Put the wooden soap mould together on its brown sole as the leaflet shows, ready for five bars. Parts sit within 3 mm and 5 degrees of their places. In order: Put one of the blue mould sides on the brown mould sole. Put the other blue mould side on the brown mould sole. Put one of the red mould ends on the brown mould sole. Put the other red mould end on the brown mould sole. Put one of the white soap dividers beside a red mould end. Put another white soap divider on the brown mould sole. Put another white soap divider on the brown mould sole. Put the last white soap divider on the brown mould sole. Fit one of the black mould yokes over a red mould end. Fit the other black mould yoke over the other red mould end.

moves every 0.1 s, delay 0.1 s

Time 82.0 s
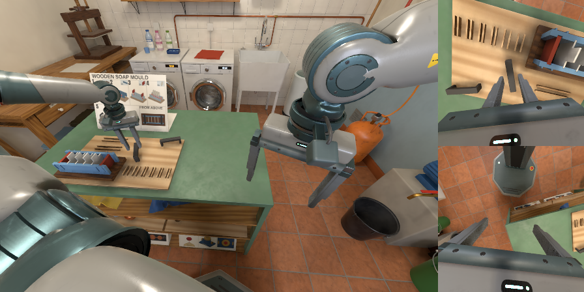C544 R535583298500600500412500547128e612490271 L402633381500600500405500469040e360530315

L500518499
L501512499
hold
L501501498
hold
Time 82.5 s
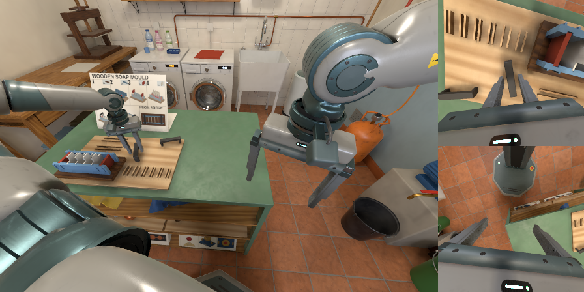C544 R535583298500600500412500547128e612490271 L402639381500600500405500468040e360536316

hold
hold
L500499499500500501460
hold
hold
hold
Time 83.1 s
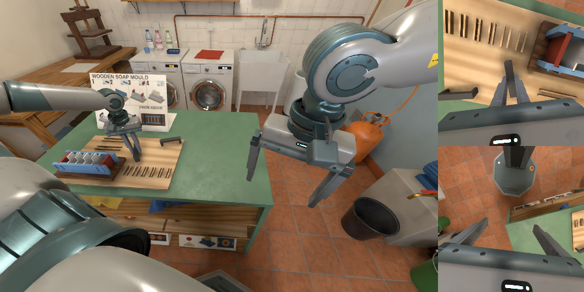C544 R535583298500600500412500547128e612490271 L402639381499600500405499468019e360536316

L500494498
L500486498
L500471498
L499456498
L491445495500502500500
L476442491500504500500
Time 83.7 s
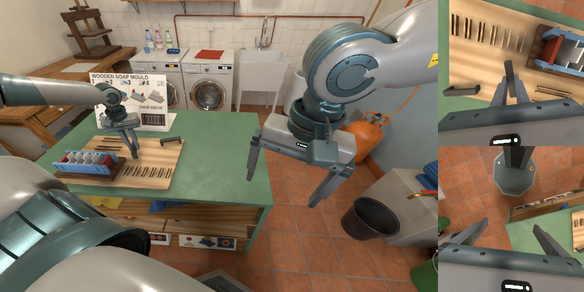C544 R535583298500600500412500547128e612490271 L402632381499600500405499469019e360531314

L459451485500507499500
L443465481500510500500
L433480478500511500500
L428489477500512501500
L427494476500512501500
